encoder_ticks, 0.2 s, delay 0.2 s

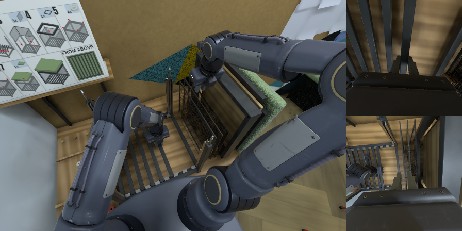R joints 13 3 9 108 -25 54 5, 427 -306 416, 26 -2 -97, 0 -100 2, 16. L joints -44 79 -16 81 5 37 35, 413 -101 82, -9 0 -100, 0 -100 0, 20. Torso joints 578. Base. Camera 40 -30 881, 53 -22 -82, -38 -92 0
2198,2082,2153,3278,1769,2665,2108,16,1551,2949,1871,2971,2104,2471,2445,20,578,0,0,2048

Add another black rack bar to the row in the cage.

2199,2082,2153,3277,1769,2665,2107,16,1557,2964,1872,2959,2105,2465,2444,9,578,0,0,2048
